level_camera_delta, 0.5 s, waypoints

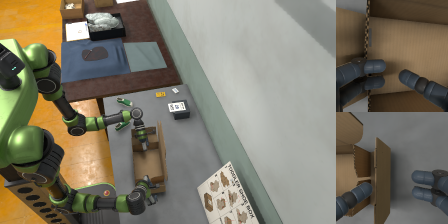R -45 1286 523, 37 89 28, 25 20 -95, 48, tips 0 -33 129, 12 32 130, -12 32 131. L -99 1365 831, 21 96 -20, 12 -23 -96, 16, tips 0 17 129, 12 -16 131, -12 -16 131. Base. Camera 1444, 2 77 64, 100 -3 0

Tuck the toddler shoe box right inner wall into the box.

R507559459505498514501t500500500i500500500m500500500 L501504500499500500502t500500500i500497502m500498501 B500499500
